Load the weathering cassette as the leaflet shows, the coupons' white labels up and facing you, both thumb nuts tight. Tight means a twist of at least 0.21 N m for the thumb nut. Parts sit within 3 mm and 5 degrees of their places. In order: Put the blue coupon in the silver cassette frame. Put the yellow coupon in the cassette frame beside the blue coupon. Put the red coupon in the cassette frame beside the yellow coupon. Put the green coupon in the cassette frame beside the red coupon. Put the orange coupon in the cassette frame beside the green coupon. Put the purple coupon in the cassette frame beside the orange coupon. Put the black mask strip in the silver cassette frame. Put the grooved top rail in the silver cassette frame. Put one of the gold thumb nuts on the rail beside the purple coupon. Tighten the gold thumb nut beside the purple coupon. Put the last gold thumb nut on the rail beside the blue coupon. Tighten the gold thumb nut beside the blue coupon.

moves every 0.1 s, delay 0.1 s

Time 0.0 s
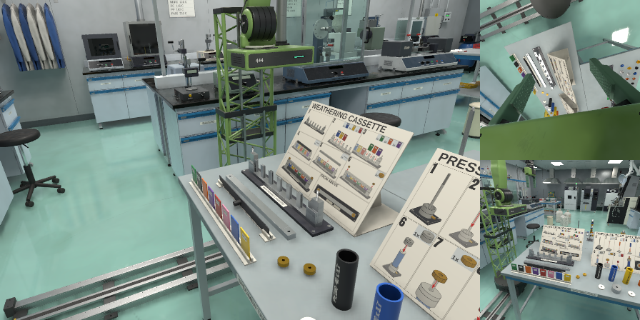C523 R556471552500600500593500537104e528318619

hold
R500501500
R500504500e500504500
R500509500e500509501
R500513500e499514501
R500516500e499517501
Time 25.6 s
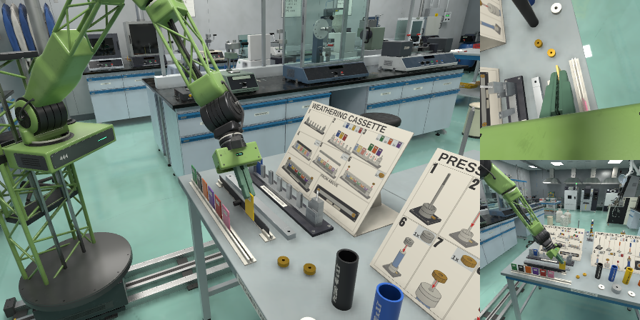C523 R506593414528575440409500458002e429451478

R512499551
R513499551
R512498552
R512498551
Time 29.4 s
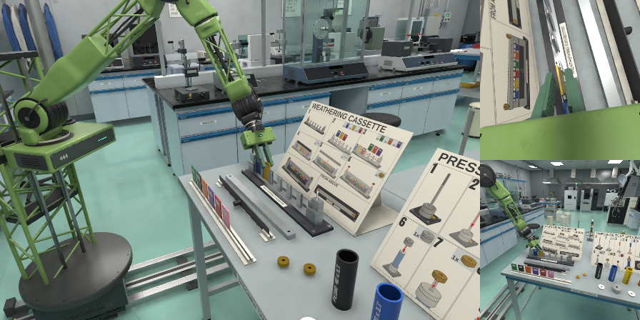C523 R523607486527575440409500458018e449459528

R500488500
R499481500
R496479495500499500503
R490483488
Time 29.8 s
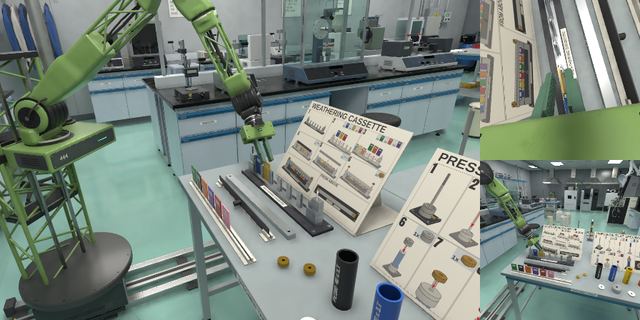C523 R523601486528575440409500458018e446455528

R482491478499500500500
R474498468499500501500
R469503462499499501500
R467505459
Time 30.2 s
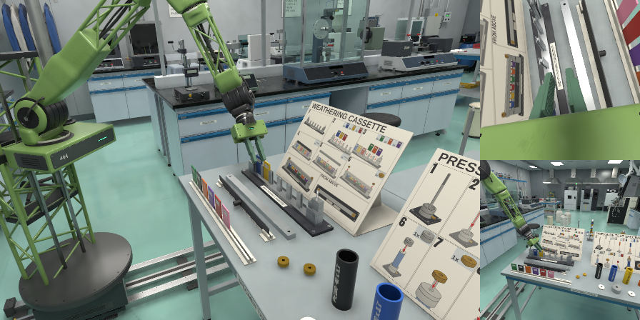C523 R513598475528575440410499457021e441450522

R467505460
R467504460
R467504460501500501500
R467505460502501500500
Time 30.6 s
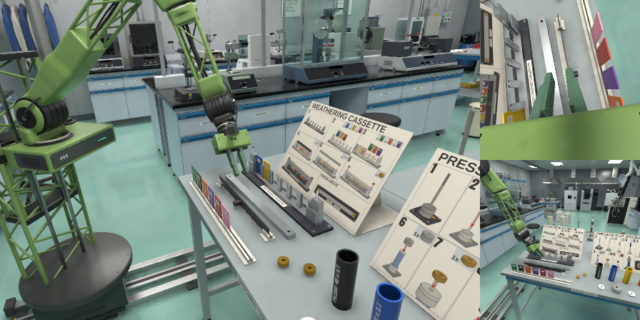C523 R499600457528575440410499457021e437447508

R468505461
R471505465501501500500
R477504474
R486502485501500500500
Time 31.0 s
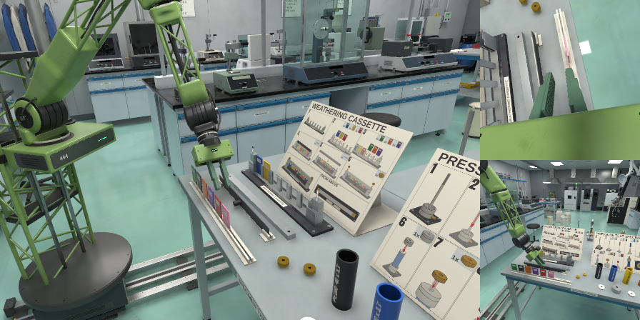C523 R486602440527576441409500458021e431446493

R494501493
hold
hold
hold
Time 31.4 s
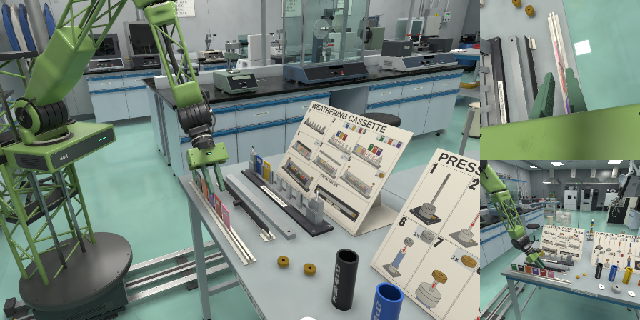C523 R483602438527576442409500458021e429446489

hold
R500504500
R500509500500501500500
R500517499
R500520499
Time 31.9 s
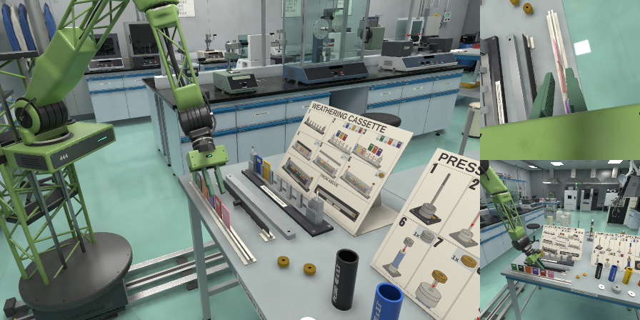C523 R483605437527576441409500459021e430447489

R500516499
R500508500
R500503500
hold
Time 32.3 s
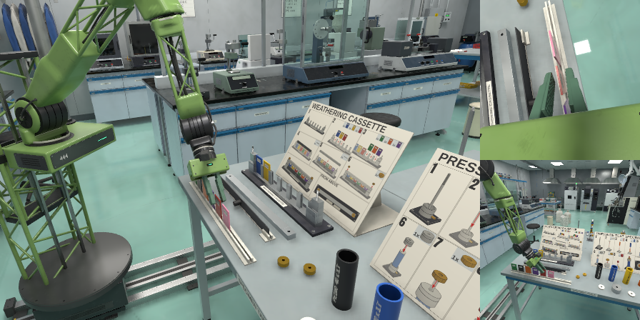C523 R483611437527576441409500459021e434452487

hold
R500499500500500500479
hold
hold
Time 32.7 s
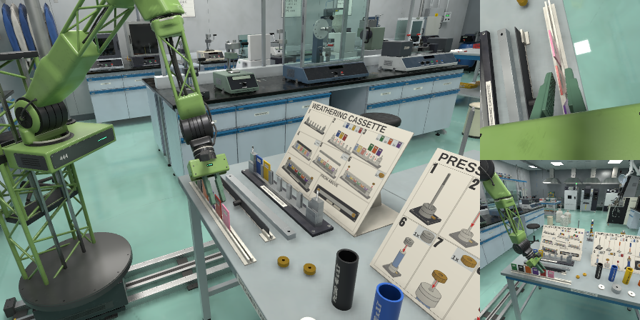C523 R483611437527576441409500459015e435453487

hold
hold
hold
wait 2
R500496500
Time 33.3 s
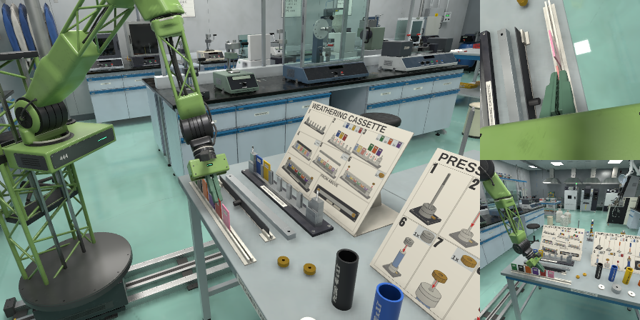C523 R483611437527576441409500459002e435452487

R500490501
R500478501
R502468502
R509465507
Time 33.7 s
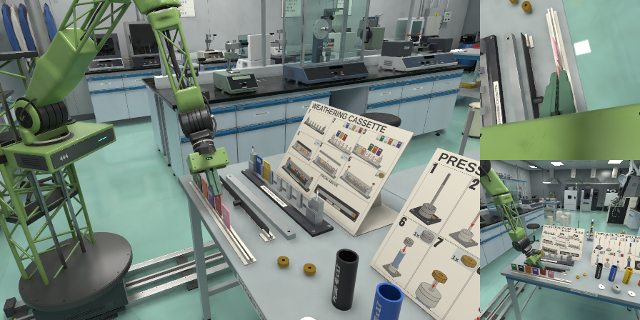C523 R483604437527576441409500459002e431448489

R518470514
R529480522
R537489529
R541495532
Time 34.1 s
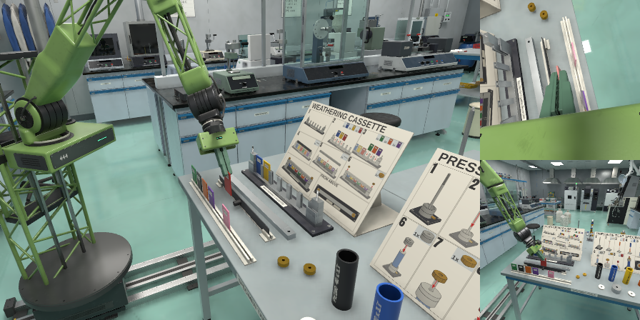C523 R493593445527577441409500459002e427441497

R542496533
R542497533
R541497533
R541497532
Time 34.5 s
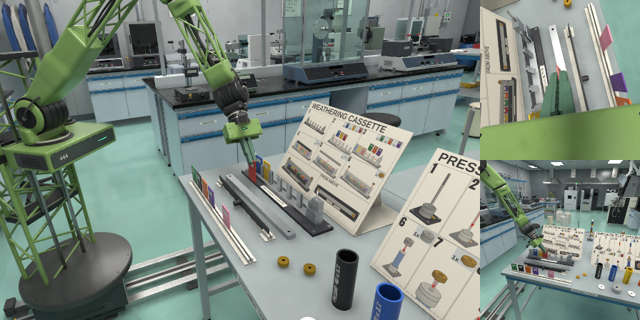C523 R511591460526577441409500459002e434444509

R539498531
R532502525
R523504517
R512507508
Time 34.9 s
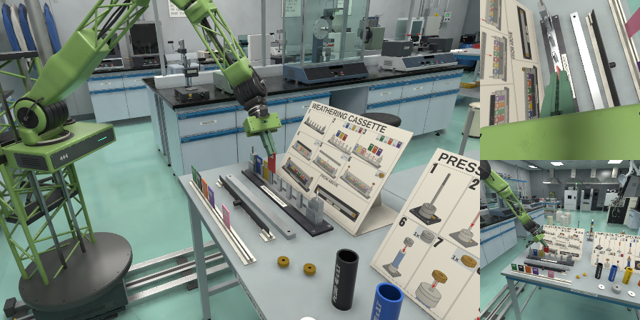C523 R527591472527577441409500459002e441450519

R504507503
R501504501
R500502500
hold
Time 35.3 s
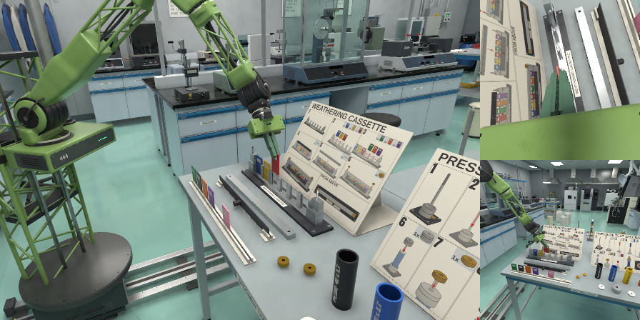C523 R529594474527576441409500459002e443453520

R500501500
hold
R500500500
hold
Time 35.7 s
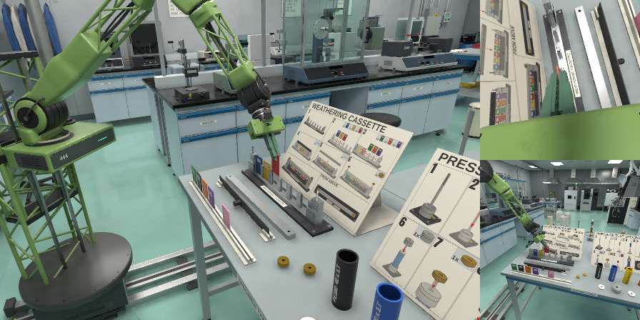C523 R529594474527576441409500459002e443453520

hold
R500501500
R500502500
R500505499
R500508499
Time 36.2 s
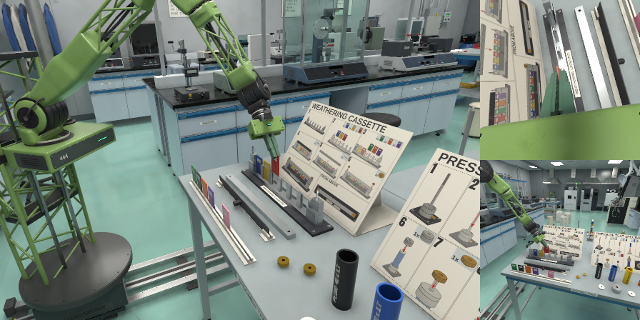C523 R529594474527576441409500459002e444453520

R500514500
R500519500
R500522500
R500520500
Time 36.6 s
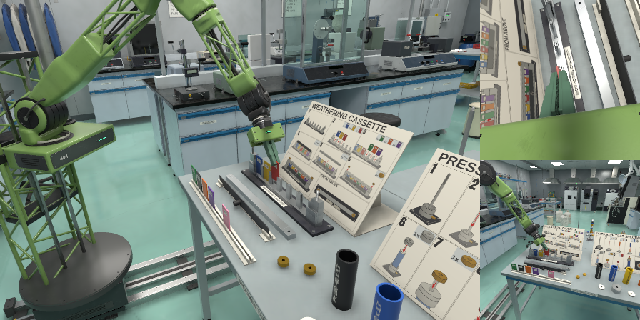C523 R529601474527576441409500459002e447457519

R500515500
R500508500
R499502500
hold
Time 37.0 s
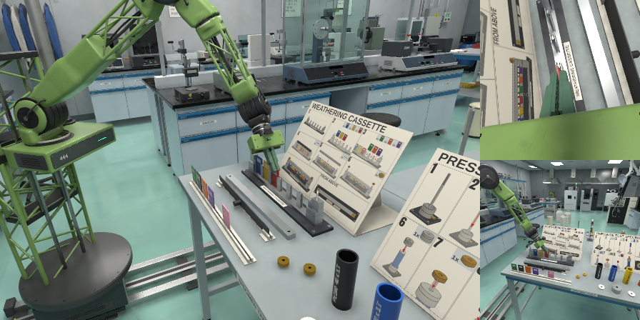C523 R529607474527576441409500459002e450461519

hold
R500501500500500501512
hold
R500500500
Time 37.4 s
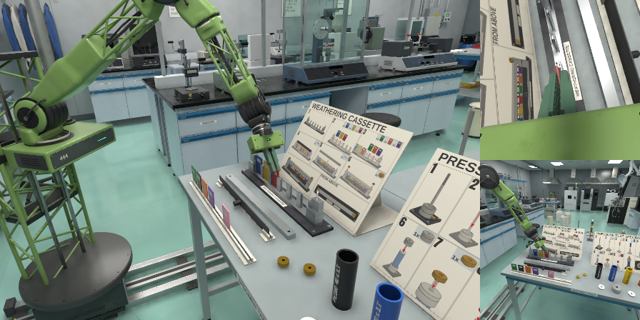C523 R529607474527577441409500459011e450461519

hold
R500498500
R500496500
R500489500
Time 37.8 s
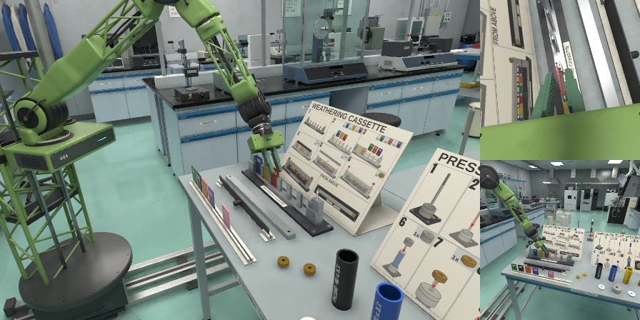C523 R529606474526577441409500458018e450461519

R500482500500500500503
R494479502
R486483504
R474490507499501500500
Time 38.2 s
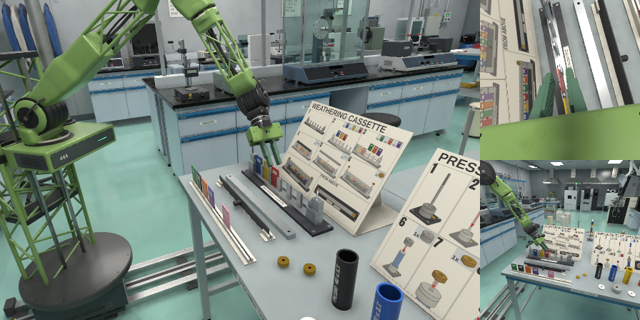C523 R527599474527577441409500458021e446456520

R462497510
R454502512499501501500
R451503512499501501500
R450505513
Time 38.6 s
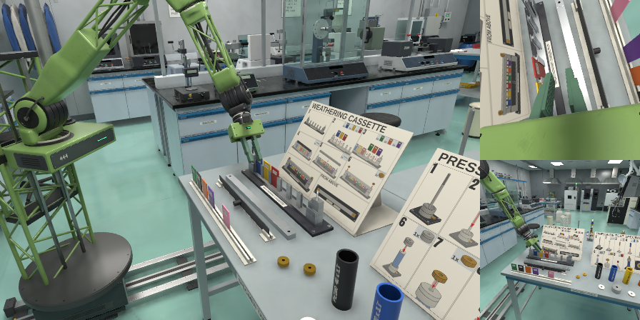C523 R509598479526576440409499459021e440448522

R450504513
R450505513500500501500
R450505513
R450504513501500501500
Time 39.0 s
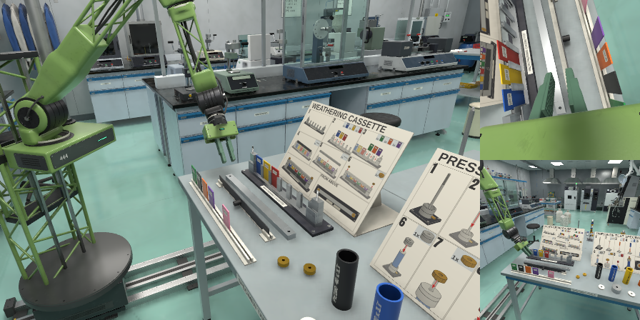C523 R487600484526575440409499459021e435443525

R450505514502500500500
R453505513502500500500
R457505512502500501500
R467504509503500501500
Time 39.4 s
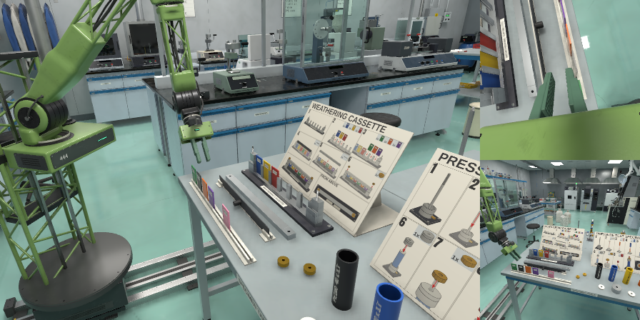C523 R466601490526577442409500458021e432439528

R481502505
R491501502
hold
hold
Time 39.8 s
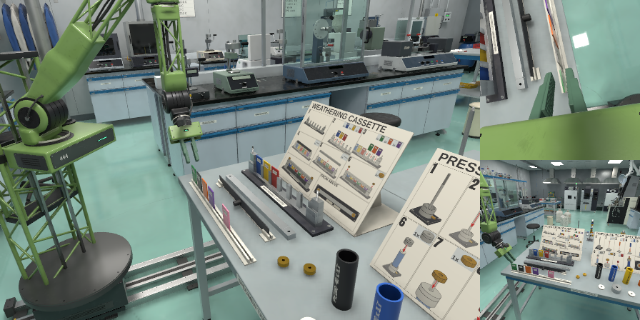C523 R458602492526578443409500458021e431438529

hold
R500505500
R500510500
R501517500
R501520499
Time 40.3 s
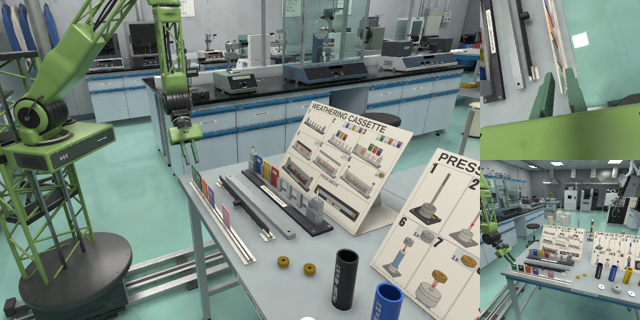C523 R458605492526578443409500459021e433440528

R501517499
R500509500
R499503501
hold
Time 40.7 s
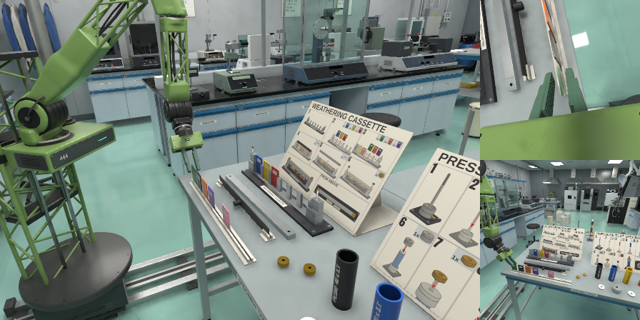C523 R458611492526578443409500459021e439446528

hold
R500500500500500500479
hold
hold
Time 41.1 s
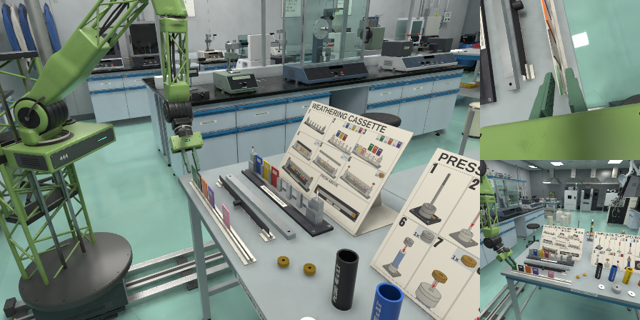C523 R458612492526578443409500459021e439446528

hold
hold
hold
R500496500
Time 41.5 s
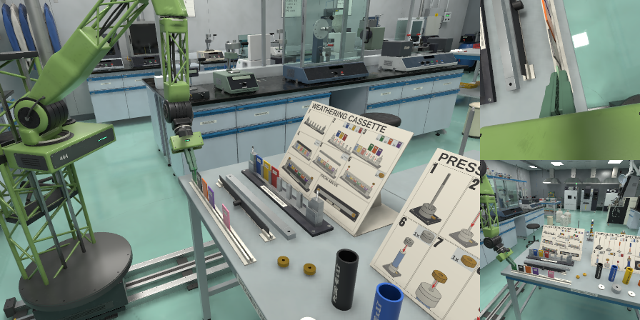C523 R458612492526578443409500459002e439446528

R500490500
R500478500
R502468499
R510464495
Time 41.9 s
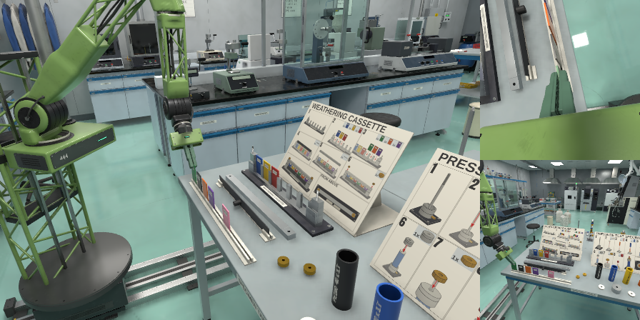C523 R459607492526578443409500458002e435442528

R522469491
R534480485
R543490482
R548496480
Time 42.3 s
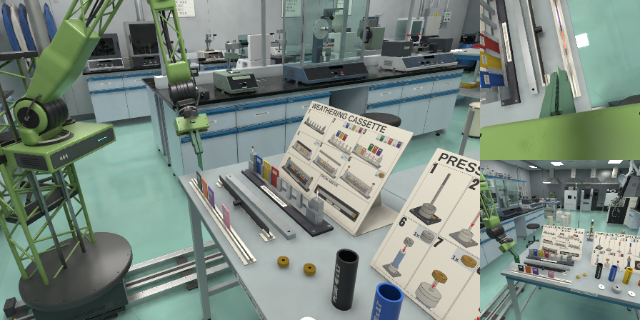C523 R468594488526578443409500459002e424432527

R549497480
R549498479
R550498480
R550497480
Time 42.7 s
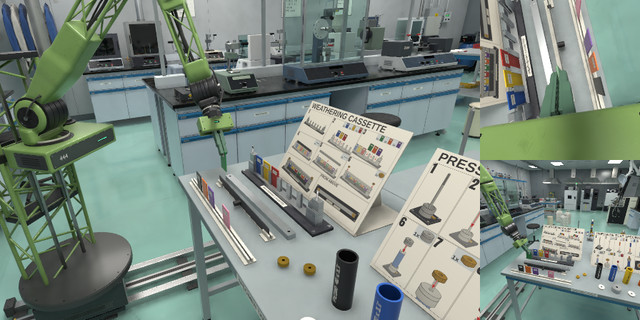C523 R489592479525579444409500459002e428436521

R549498479
R549499479
R549498480
R549498480
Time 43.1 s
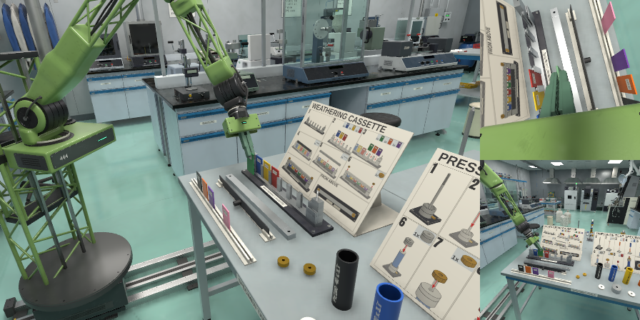C523 R511591470525579444409500459002e435444516

R547499481
R537502484
R526505489
R514507494
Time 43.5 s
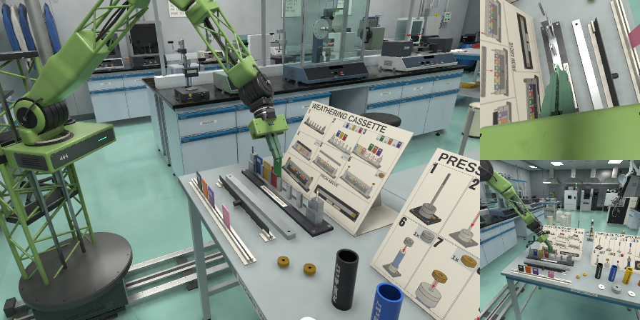C523 R531591462525579444409500459002e442453512

R505508498
R501505500
R500502501
hold
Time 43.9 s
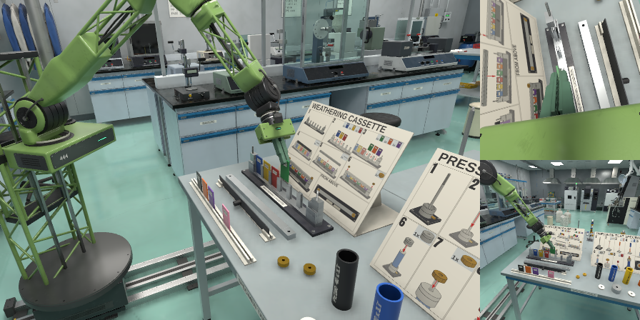C523 R535594461526578443409500459002e445456511

R500501500
hold
hold
hold
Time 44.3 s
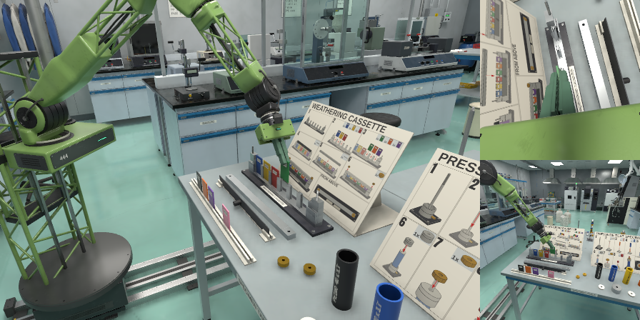C523 R535594461526578443409500459002e445456511

hold
R499502500500500499500
R499505500
R500508500
R500514500
R500519500
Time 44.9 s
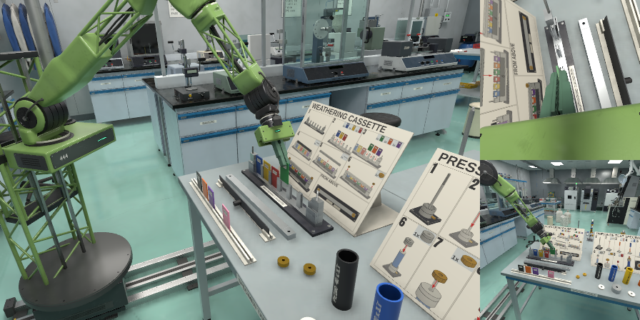C523 R534596461526578443409501459002e446457511

R500522500
R500520500
R500514500
R500509500
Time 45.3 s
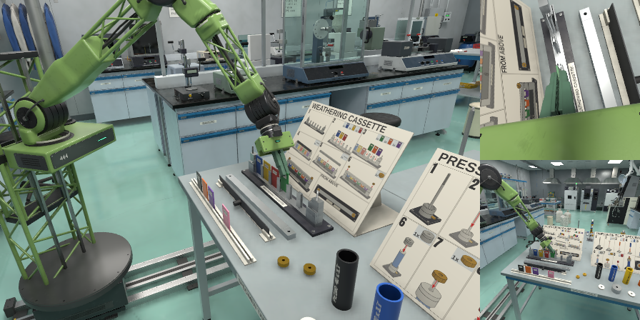C523 R534605461526578443409501459002e450463510

hold
hold
hold
R500500500500500500512
hold
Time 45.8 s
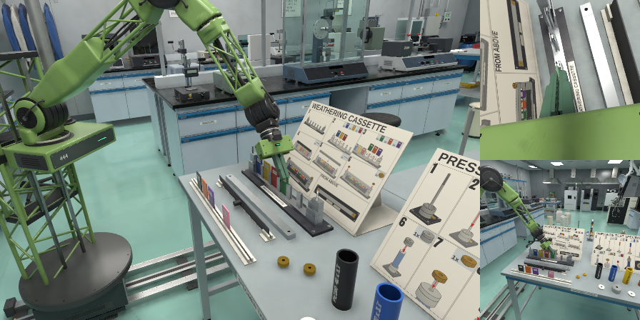C523 R534607461527578443409501459002e451464510

hold
hold
R500499500
R500496500
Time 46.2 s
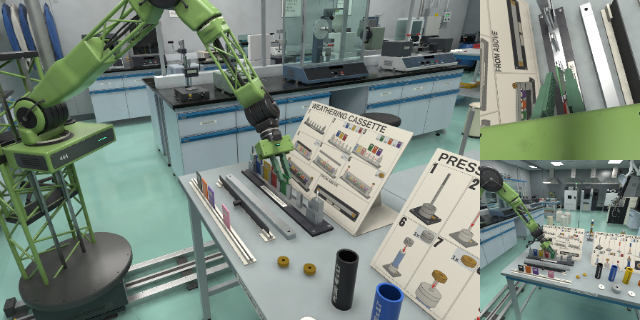C523 R534607461527578443409501459018e451464510

R499489500
R499481500500500500503
R494480501501500502500
R484485502504500505500
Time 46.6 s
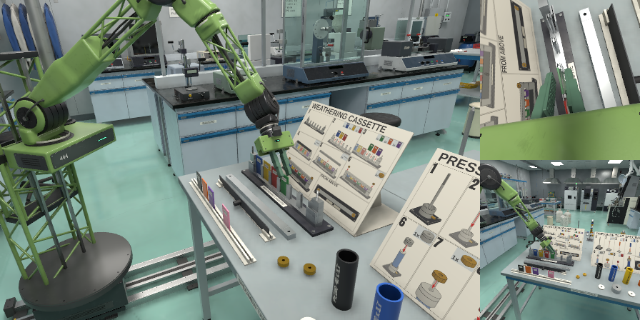C523 R534602461527578443409501458019e448461510

R470492503508500508500
R456500504511500510500
R448505505514500511500
R445507507516500511500
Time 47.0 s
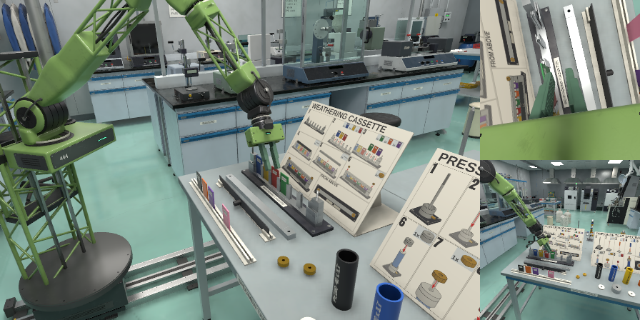C523 R522598462518586452409495458021e441453508

R445507507516501509500
R445507507516501508500
R445507507517500506500
R445507507517501504500
